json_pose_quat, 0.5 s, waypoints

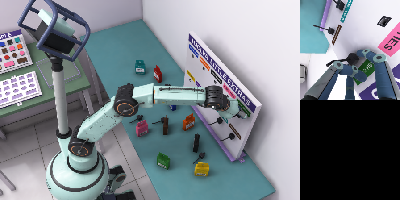R 641 -267 1166, 62 -2 -78, 78 -2 62, 40, tips 0 28 102, 25 14 147, -24 14 147. Base. Camera -35 -839 2231, 26 59 -76, 91 -42 -2
{"arm": {"position": [0.641, -0.267, 1.166], "rotation": [0.236, 0.676, 0.660, 0.228], "gripper": 0.040, "thumb": [0.000, 0.028, 0.102], "index": [0.025, 0.014, 0.147], "middle": [-0.024, 0.014, 0.147]}, "base": [0.000, 0.000, 0.000]}

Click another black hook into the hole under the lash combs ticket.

{"arm": {"position": [0.627, -0.269, 1.173], "rotation": [0.254, 0.655, 0.661, 0.263], "middle": [-0.024, 0.013, 0.147]}}
